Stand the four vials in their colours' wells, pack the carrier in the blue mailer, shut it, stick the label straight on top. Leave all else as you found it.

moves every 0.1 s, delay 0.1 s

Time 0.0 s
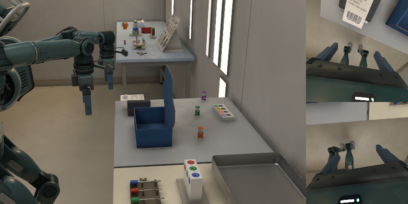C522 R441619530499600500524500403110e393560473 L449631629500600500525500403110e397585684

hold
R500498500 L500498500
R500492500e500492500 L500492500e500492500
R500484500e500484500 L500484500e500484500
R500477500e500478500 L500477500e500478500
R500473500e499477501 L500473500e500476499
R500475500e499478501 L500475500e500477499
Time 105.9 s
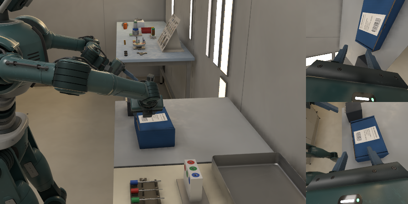C522 R491632549490564576599500513060e448567458 L479621594576564510436577492055e424592662

done
